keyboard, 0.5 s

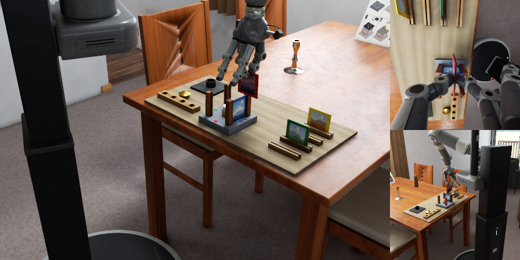R 166 539 1341, -5 100 -6, -72 -8 -69, 0, tips 0 -12 175, 30 103 173, 0 8 178, -30 99 175. Base. Camera 765, 0 49 87, 100 1 0

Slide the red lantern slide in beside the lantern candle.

> a82 f2 w25
